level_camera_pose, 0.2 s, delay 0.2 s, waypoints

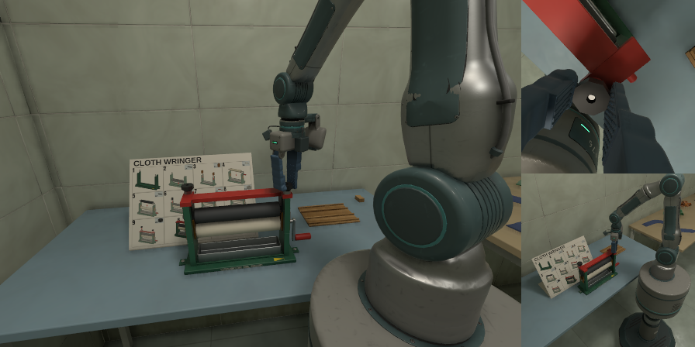R 77 247 621, 0 100 0, 75 1 66, 30. Base. Camera 481, -1 33 95, 100 2 0
R519562405500600500575501566030 B500500500

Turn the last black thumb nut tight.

R519562405500600499575500566042 B500499500
